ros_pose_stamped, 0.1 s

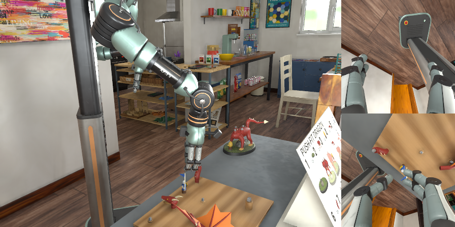R 217 -563 909, -13 17 -98, -9 -98 -16, 22, tips 0 -20 145, 12 19 147, -12 19 147. L 134 248 1007, -23 -1 -97, -15 -99 5, 126, tips 0 75 145, 12 -74 147, -12 -74 147. Base. Camera -5 -1337 1323, 20 94 -29, 97 -22 -3
right_pose: {position: {x: 0.2168, y: -0.5631, z: 0.9094}, orientation: {x: -0.994, y: 0.038, z: 0.069, w: 0.082}}
right_gripper: {position: 0.0222}
right_thumb: {thumb_x: 0.0000, thumb_y: -0.0202, thumb_z: 0.1453}
right_index: {index_x: 0.0115, index_y: 0.0191, index_z: 0.1465}
right_middle: {middle_x: -0.0115, middle_y: 0.0190, middle_z: 0.1469}
left_pose: {position: {x: 0.1337, y: 0.2480, z: 1.0069}, orientation: {x: 0.990, y: -0.075, z: -0.116, w: 0.015}}
left_gripper: {position: 0.1261}
left_thumb: {thumb_x: 0.0000, thumb_y: 0.0751, thumb_z: 0.1455}
left_index: {index_x: 0.0115, index_y: -0.0740, index_z: 0.1466}
left_middle: {middle_x: -0.0115, middle_y: -0.0740, middle_z: 0.1466}
base: {forward: 0.0000, left: 0.0000, turn_left: 0.000}

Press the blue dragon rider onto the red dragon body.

right_pose: {position: {x: 0.2063, y: -0.5739, z: 0.8882}, orientation: {x: -0.993, y: 0.043, z: 0.071, w: 0.080}}
right_gripper: {position: 0.0228}
right_thumb: {thumb_x: 0.0000, thumb_y: -0.0203, thumb_z: 0.1452}
right_index: {index_x: 0.0115, index_y: 0.0192, index_z: 0.1465}
right_middle: {middle_x: -0.0115, middle_y: 0.0197, middle_z: 0.1463}
left_pose: {position: {x: 0.1338, y: 0.2481, z: 1.0068}, orientation: {x: 0.990, y: -0.075, z: -0.116, w: 0.015}}
left_index: {index_x: 0.0115, index_y: -0.0741, index_z: 0.1465}
left_middle: {middle_x: -0.0115, middle_y: -0.0741, middle_z: 0.1465}
base: {forward: -0.0001, left: 0.0000, turn_left: 0.000}
